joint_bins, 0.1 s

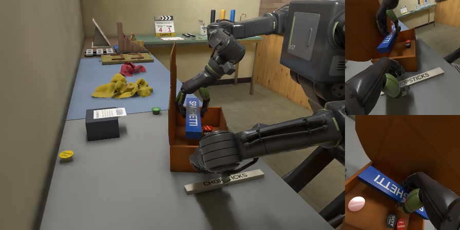R joints 82 -8 -92 81 44 -92 94, 483 140 123, 1 -1 -100, 100 -9 1, 40, tips 15 19 124, 21 73 126, 4 74 125, -13 73 121, -28 88 110. L joints 55 59 -66 63 127 -83 -73, 434 346 42, -32 -24 -92, -32 94 -13, 39, tips 15 -20 124, 21 -73 125, 4 -74 125, -12 -74 122, -27 -77 109. Torso joints 439. Base. Camera 583 891 454, -4 -91 -41, -100 5 0

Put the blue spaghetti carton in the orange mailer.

125 128 126 126 125 130 129 67 128 128 128 128 128 128 128 128 128 128 128 128 128 128 128 128 128 128 128 128 128 128 103 128 128 128 128 128 128 128 128 128 128 128 128 128 128 128 128 128 128 128
